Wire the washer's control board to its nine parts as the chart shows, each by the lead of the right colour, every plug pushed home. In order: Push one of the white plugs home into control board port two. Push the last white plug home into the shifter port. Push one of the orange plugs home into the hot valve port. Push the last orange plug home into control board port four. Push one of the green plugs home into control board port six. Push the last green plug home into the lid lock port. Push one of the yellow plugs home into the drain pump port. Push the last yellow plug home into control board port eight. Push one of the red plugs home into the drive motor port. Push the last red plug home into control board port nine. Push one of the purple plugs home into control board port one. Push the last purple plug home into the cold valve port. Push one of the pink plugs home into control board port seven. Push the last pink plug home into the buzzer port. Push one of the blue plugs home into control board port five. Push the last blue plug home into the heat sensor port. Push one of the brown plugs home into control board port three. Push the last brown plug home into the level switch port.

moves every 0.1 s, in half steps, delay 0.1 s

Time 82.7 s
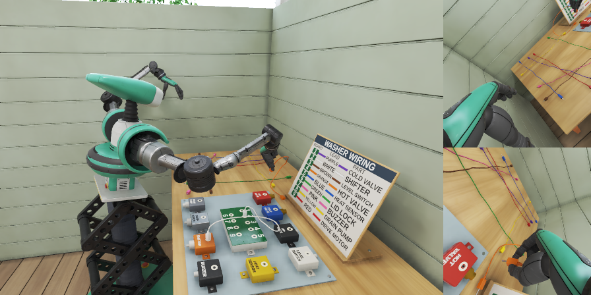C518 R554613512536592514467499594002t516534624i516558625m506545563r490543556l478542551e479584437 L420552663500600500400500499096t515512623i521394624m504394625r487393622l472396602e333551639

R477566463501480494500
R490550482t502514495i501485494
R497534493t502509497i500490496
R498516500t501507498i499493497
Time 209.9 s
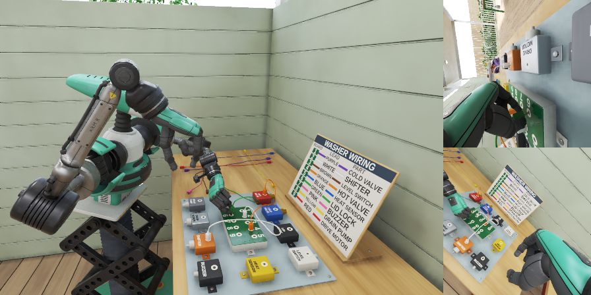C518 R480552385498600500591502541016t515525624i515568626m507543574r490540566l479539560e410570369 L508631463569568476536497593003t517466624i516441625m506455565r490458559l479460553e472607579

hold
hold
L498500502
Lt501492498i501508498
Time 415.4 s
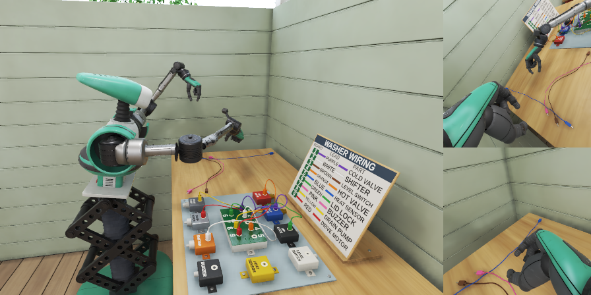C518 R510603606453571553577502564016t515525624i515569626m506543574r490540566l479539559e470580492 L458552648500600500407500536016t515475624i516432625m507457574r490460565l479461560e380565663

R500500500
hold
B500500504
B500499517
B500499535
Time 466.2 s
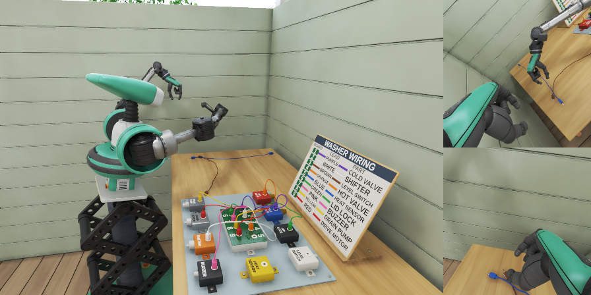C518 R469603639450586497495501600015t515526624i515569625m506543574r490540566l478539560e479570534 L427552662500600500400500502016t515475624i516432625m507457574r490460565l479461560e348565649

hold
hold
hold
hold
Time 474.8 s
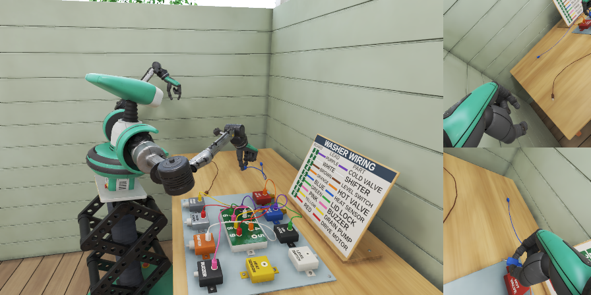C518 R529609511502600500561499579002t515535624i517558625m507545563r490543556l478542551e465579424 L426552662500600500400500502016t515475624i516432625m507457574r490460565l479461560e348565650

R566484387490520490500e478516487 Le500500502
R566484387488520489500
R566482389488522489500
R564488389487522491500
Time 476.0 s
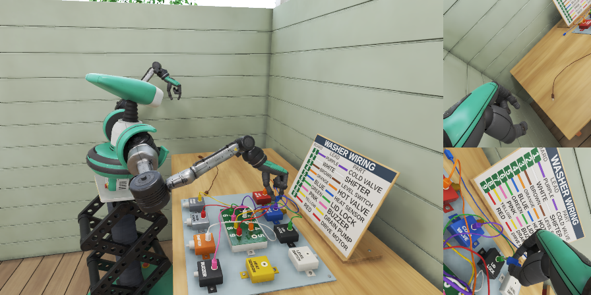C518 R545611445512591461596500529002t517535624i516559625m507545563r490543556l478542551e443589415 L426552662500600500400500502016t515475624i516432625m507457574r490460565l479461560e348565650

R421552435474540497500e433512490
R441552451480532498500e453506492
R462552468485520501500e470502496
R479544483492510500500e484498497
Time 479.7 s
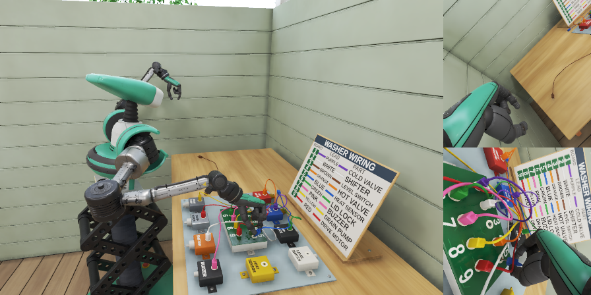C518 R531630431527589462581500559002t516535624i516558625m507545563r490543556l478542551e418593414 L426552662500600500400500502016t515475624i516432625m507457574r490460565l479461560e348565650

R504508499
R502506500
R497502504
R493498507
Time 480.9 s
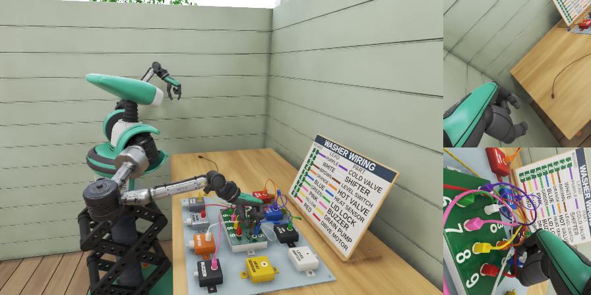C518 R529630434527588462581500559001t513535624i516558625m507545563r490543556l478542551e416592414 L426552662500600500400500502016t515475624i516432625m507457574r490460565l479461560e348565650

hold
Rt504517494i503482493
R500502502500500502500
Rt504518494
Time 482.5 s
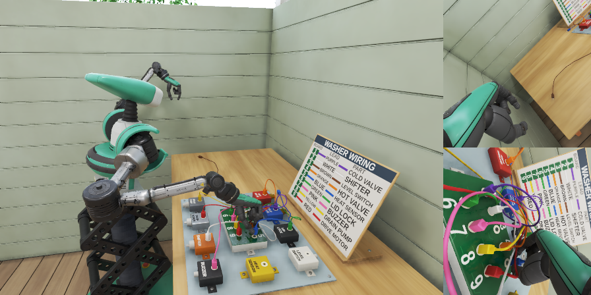C518 R528631434527589462581500559000t511537623i521558626m507545563r490543556l478542551e416593414 L426552662500600500400500502016t515475624i516432625m507457574r490460565l479461560e348565650

R500500500t505513496i498484494
R500498500t505512497i497486495
Rt505511497i498487495
Rt505511497
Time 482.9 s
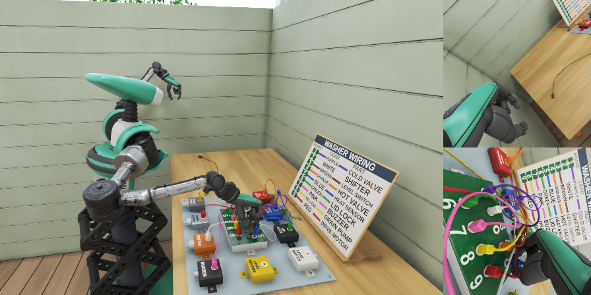C518 R528631434527589462581501559001t511535624i516558626m507545563r490543556l478542551e416593414 L426552662500600500400500502016t515475624i516432625m507457574r490460565l479461560e348565650

Rt505511497i502488496
hold
Rt505510497
Ri502489496
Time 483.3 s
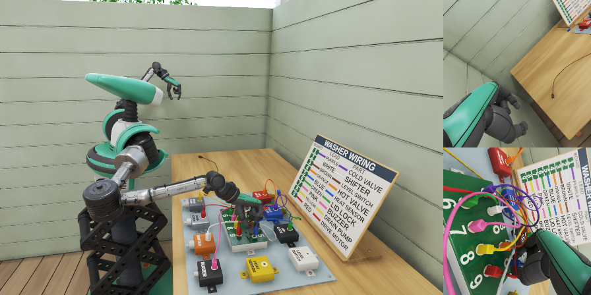C518 R528631434527589462581501559002t511535624i516558626m507545563r490543556l478542551e416593414 L426552662500600500400500502016t515475624i516432625m507457574r490460565l479461560e348565650

Ri501489497
hold
hold
hold
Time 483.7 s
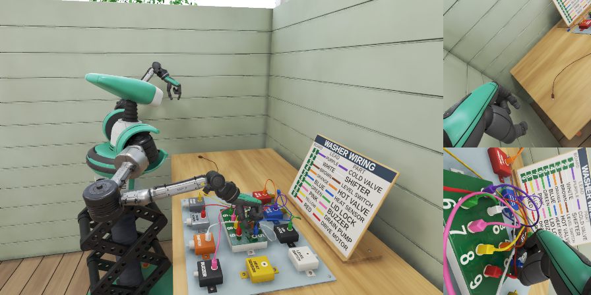C518 R528631434527589462581501559002t512534624i516558626m507545563r490543556l478542551e416593414 L426552662500600500400500502016t515475624i516432625m507457574r490460565l479461560e348565650

R502500498
Rt504515495i503484494
Rt505520494i504480492
R500502498t505520493
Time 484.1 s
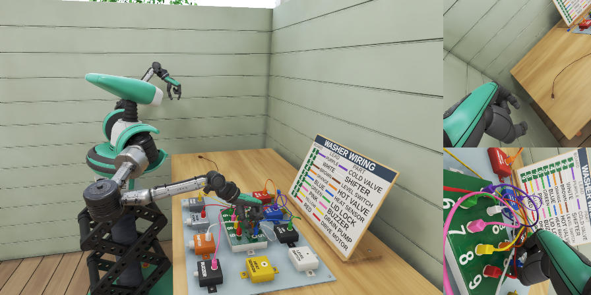C518 R528631434527589462581501559001t512535624i517558626m507545563r490543556l478542551e417593414 L426552662500600500400500502016t515475624i516432625m507457574r490460565l479461560e348565650

R500504498
R499506496i500479491
R496508497
hold
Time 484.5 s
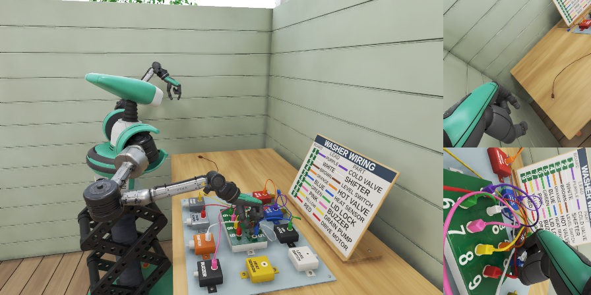C518 R528631434527589462581501559001t511535624i516558626m507545563r490543556l478542551e416593414 L426552662500600500400500502016t515475624i516432625m507457574r490460565l479461560e348565650

R498508498
hold
R499508496
hold
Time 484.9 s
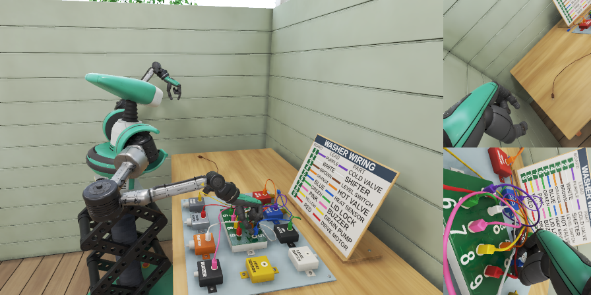C518 R528631434527588462581500559001t511535624i516558626m507545563r490543556l478542551e416593414 L426552662500600500400500502016t515475624i516432625m507457574r490460565l479461560e348565650

hold
R500504500t506523492i504476490
R500500502t506524491i504476489
R498500502500500500500i504475489
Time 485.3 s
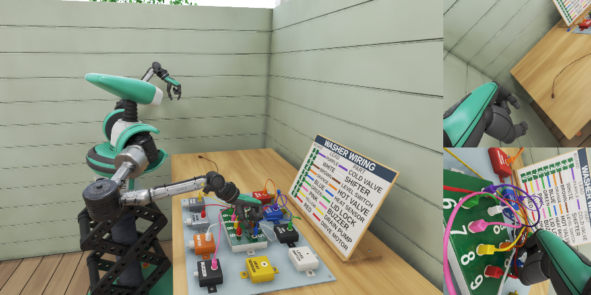C518 R528631435527589462581501559001t511536624i517558626m507545563r490543556l478542551e416593414 L426552662500600500400500502016t515475624i516432625m507457574r490460565l479461560e348565650

hold
R496504499
hold
R498506498
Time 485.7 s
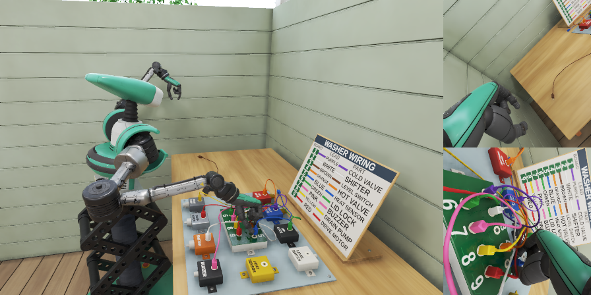C518 R528631435527588462581500559000t510536624i517558626m507545563r490543556l478542551e416593414 L426552662500600500400500502016t515475624i516432625m507457574r490460565l479461560e348565650

R499508496
R499508496
R496510497
hold
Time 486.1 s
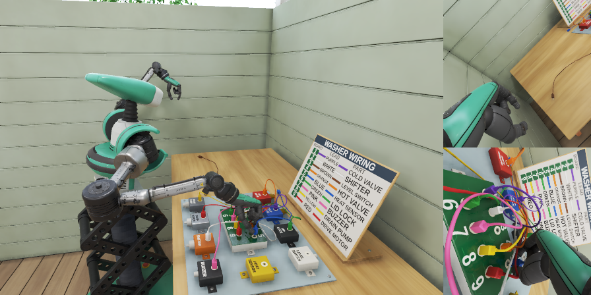C518 R528631435528588462581500559000t509536624i517558626m507545563r490543556l478542551e416593414 L426552662500600500400500502016t515475624i516432625m507457574r490460565l479461560e348565650

hold
hold
R501502496t508519493i502479491
R500498498t508516495i502482493
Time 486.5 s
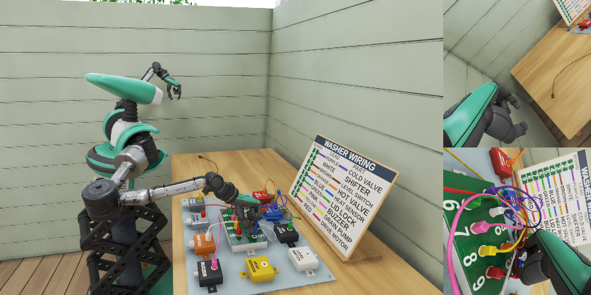C518 R528631435528588462581500559000t509536624i517558626m507545563r490543556l478542551e416593414 L426552662500600500400500502016t515475624i516432625m507457574r490460565l479461560e348565650

R500498498500500500500t507514496i502484494
R500498498t507513496i503485495
R498498498t506512496i501486495
Rt506512497i501487496
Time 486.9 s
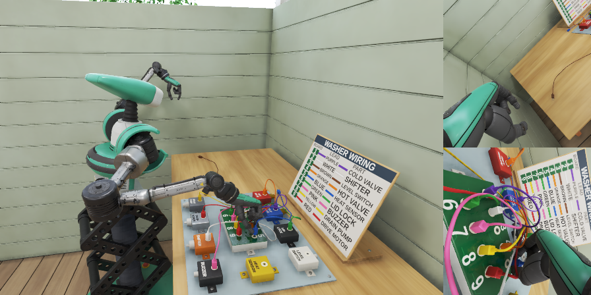C518 R528631435528588462581500559001t511535624i517558626m507545563r490543556l478542551e416593414 L426552662500600500400500502016t515475624i516432625m507457574r490460565l479461560e348565650

Rt505511497i501487496
R500500498i502488496
hold
hold
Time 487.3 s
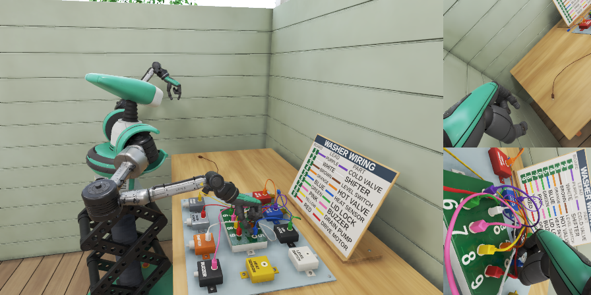C518 R528631435528588462581500559002t512535624i516558626m507545563r490543556l478542551e416593414 L426552662500600500400500502016t515475624i516432625m507457574r490460565l479461560e348565650

hold
R500502500502500498500t505516495i503484494
R498502500503500495500t505520493i504479492
R498502498504500493500t505521493e485516505
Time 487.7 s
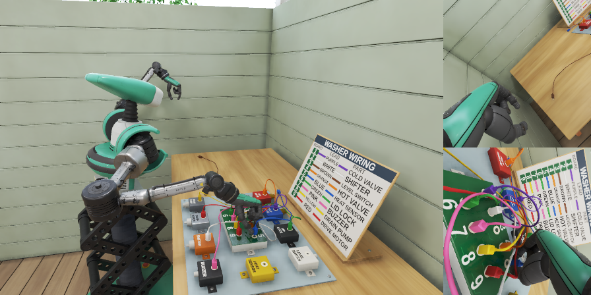C518 R528631435529588463581498559001t512535624i518558626m507545563r490543556l478542551e415593414 L426552662500600500400500502016t515475624i516432625m507457574r490460565l479461560e348565650

R496504497506500493500
R496506497506500493500i498480491
R497508495506500491500
R497510495506500493500
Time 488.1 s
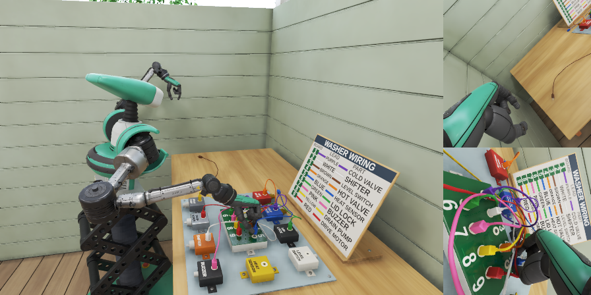C518 R528631435534588467580491559000t508536624i516558626m507545563r490543556l478542551e411596415 L426552662500600500400500502016t515475624i516432625m507457574r490460565l479461560e348565650

R499510496505500495500
R499512496503502496500
hold
hold
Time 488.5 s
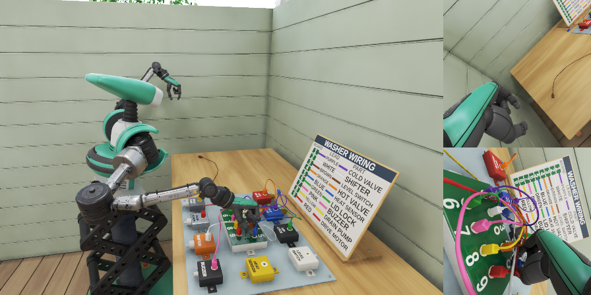C518 R527632435537588469580487558000t508536624i516558626m507545563r490543556l478542551e410597416 L426552662500600500400500502016t515475624i516432625m507457574r490460565l479461560e348565650

hold
R503504496505500507500t508517495i503481493m500500501l500500501
R503502496509500514500t507508497i501491496m500499505r500500503l501499503
R505500497513500517500t507497500i499503499m500499510r501497505l501498507
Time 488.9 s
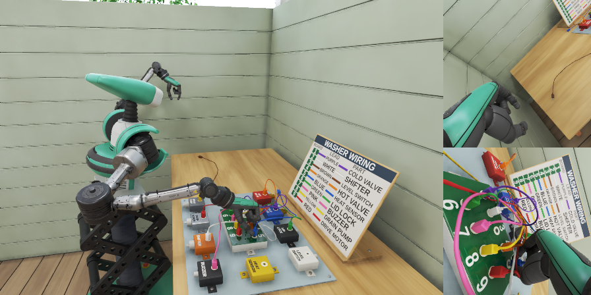C518 R527632435533590472581489558000t509536624i517558626m507544564r490543557l478541552e411596415 L426552662500600500400500502016t515475624i516432625m507457574r490460565l479461560e348565650

R503500496513500517500t506493500i498507499m500500507r500498505l501498505
R502498498515500517500t506493501i499507500m500500503r500499503
R502494498513500515500t503494501i499506500m499500502r500500502l500500502e525500497
R504494499513498515500t503495500i500502500m499500502r500500503
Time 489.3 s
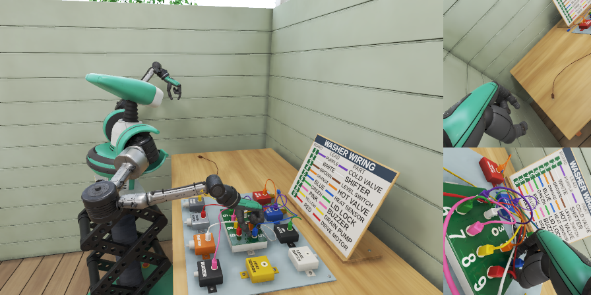C518 R527632434522596480582493557010t515529624i515565625m507544571r490541562l479540557e416594414 L426552662500600500400500502016t515475624i516432625m507457574r490460565l479461560e348565650

R505492497513498517500t501497500r500500504l500500502
R507474495509498516500t500499500i500499500m500500502r500500504
R509454494503498513500t499502500r500500505
R507462497498498508500t499502500r500500502
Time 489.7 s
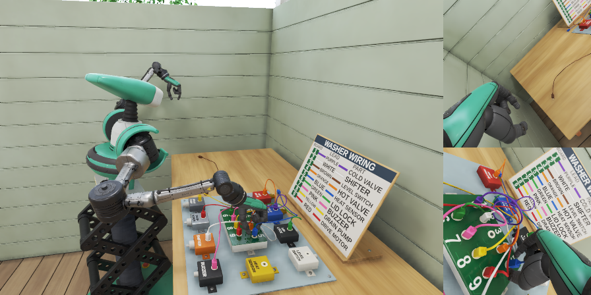C518 R528627434512598487581498558013t516527624i515565625m506543574r490540567l478540559e423592413 L426552662500600500400500502016t515475624i516432625m507457574r490460565l479461560e348565650

Rt499502500r500499500
Rt499501500r500500498
hold
hold
R498498498503500496500t500505500i500495500
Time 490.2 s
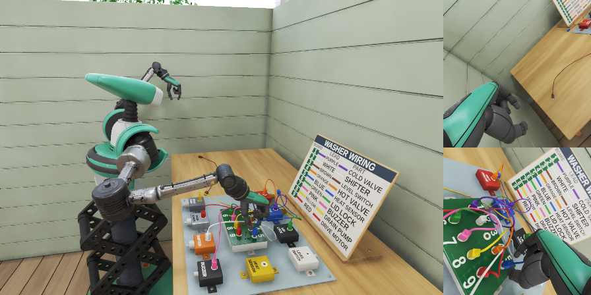C518 R529625434510598486581500559011t515529624i515565625m506543574r490540566l478540559e424591413 L426552662500600500400500502016t515475624i516432625m507457574r490460565l479461560e348565650

R498498498505500495500
R498498498506498493500
R498500498506498493500t500505500i501495500
R498502498506498493500i501495500
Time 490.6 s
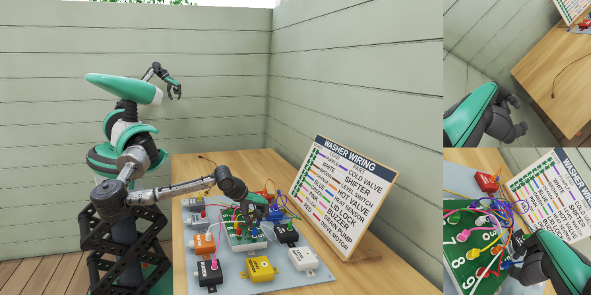C518 R529625433515598489580495559003t515534624i516560625m506544574r490540566l478540559e422593414 L426552662500600500400500502016t515475624i516432625m507457574r490460565l479461560e348565650

R500502498505500495500t500501500i500499500
R500502498t500508497i501492497m500500499r500500499
R500502498500500498500t500502500i500499500m500500501r499500500
R500506498t500505499i501495499m500500499r500500499
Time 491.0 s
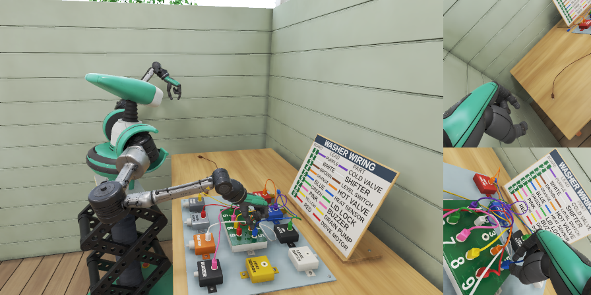C518 R529626433517598491580491559000t515539623i516555624m506544574r490540566l478540559e420594414 L426552662500600500400500502016t515475624i516432625m507457574r490460565l479461560e348565650

R500510498t500504499i501495499m500500498r500500498l501500499
R498516498t501505498m500500497r500500497l501500498e500508502
R498524498m500500497e500508502
R498532498i501494498m500500497r500500497l500500498e497512504
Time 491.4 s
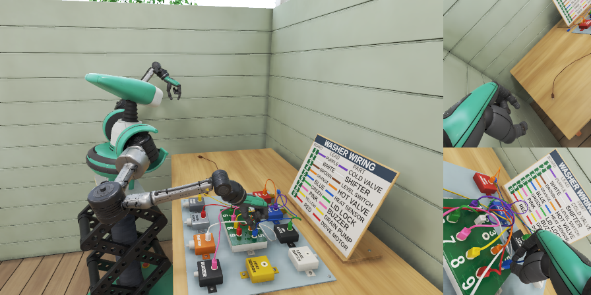C518 R529627433518598491580490559000t515540623i517555625m506544572r490540563l479540557e420595414 L426552662500600500400500502016t515475624i516432625m507457574r490460565l479461560e348566650

R498534498t501505499i501493498m500500497l500500498e498504502
R499536496t502506499i501492497m500500497r500500497l500500498e498504502
R501536494t502507498i501490496m500500497l500501498
R505526495t503508498i502489496m500500497r500501497l501501498
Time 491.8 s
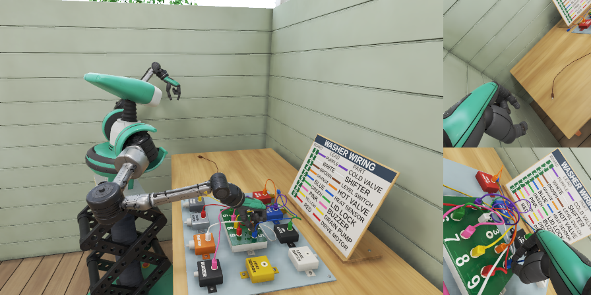C518 R528629433519598491580490559000t514540623i516555625m506544568r490540560l478540555e419596414 L425552662500600500400500502016t515475624i516432625m507457574r490460565l479461560e348565649

R503528495
Rm500500497r500501498l500501498
hold
Ri501490496m500501497r500501498l500500498
Rt502507498i501491497l500501498
Rt502506498
R503518496499500506500t502504499i501493498m500500501l500501500
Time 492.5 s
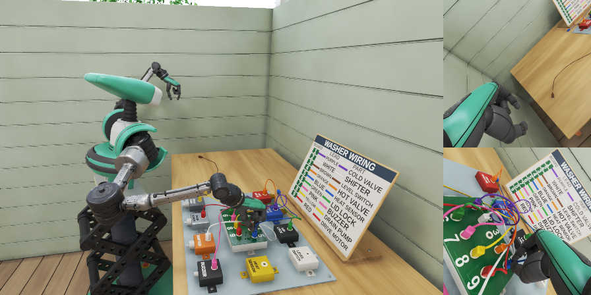C518 R528629434519598491580490559000t514541623i517555625m506545563r490542557l478542551e419596414 L425552662500600500400500502016t515475624i516432625m507457574r490460565l479461560e348565650

R502502498496500511500t502496500i500501499m500499505r500500503l501498502
R502488500493500515500t502488501i499510500m500499509r500499508l501498506
R500478502491500514500t501486501i499513500m500499506l501498507
R497474505492500509500t500488501i499512501l500499505
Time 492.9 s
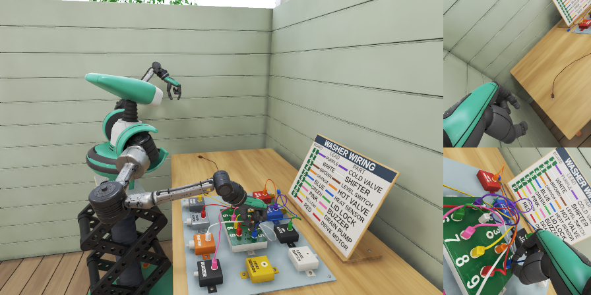C518 R528628433512599488580497560002t515534623i516560625m506544570r490541562l479540555e423593413 L426552662500600500400500502016t515475624i516432625m507457574r490460565l479461560e348565650

Ri499506501m500500502l500499504
Rr500500502l500500502
Rm500500502l500500501
Rm500500502
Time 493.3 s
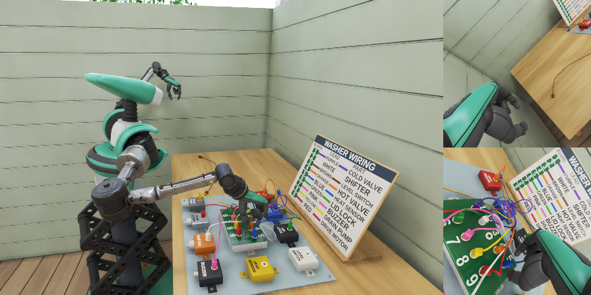C518 R527625434510598485580501559016t515525624i515569626m506544572r490541565l479539560e423591413 L426552662500600500400500502016t515475624i516432625m507457574r490460565l479461560e348565650

hold
R500498500
hold
hold
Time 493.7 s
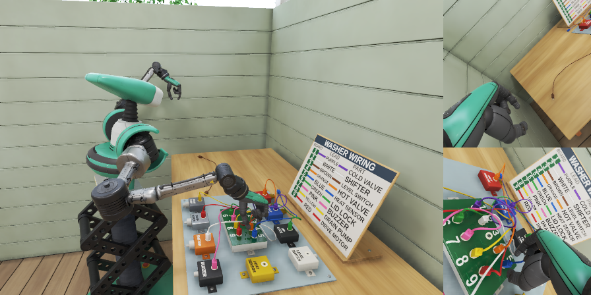C518 R528625434510598485580501560016t515525624i515569626m506543574r490541566l479539560e423591413 L426552662500600500400500502016t515475624i516432625m507457574r490460565l479461560e348565649

hold
R500486502
R497472504502500500500
R497452514504502501500
R499442524505506503500e516496499
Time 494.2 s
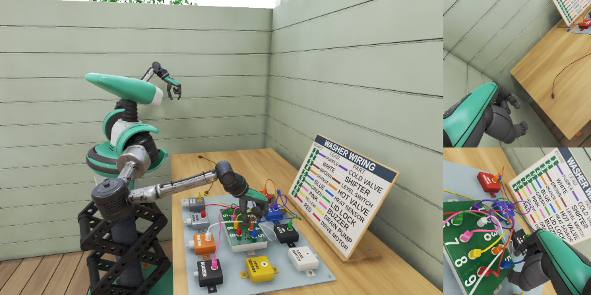C518 R527621434509599486580501559016t515525624i515569626m506543574r490541566l479539560e424591413 L426552662500600500400500502016t515475624i516432625m507457574r490460565l479461560e348565650

R506444548513514509500
R514456570522522513500
R522468590531530517500
R526480603535534517500
